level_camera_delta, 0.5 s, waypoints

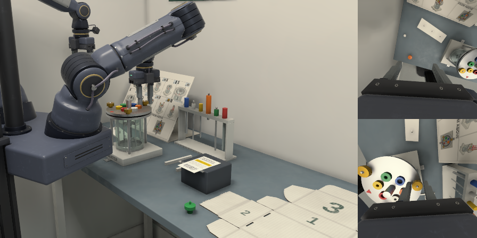R -129 330 1410, 0 100 0, 82 0 57, 32. L -399 218 1569, 0 100 0, 80 0 -60, 82. Base. Camera 1290, 0 27 96, 100 0 0

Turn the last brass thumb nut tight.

R500501500500372500500 L500500500 B500500500
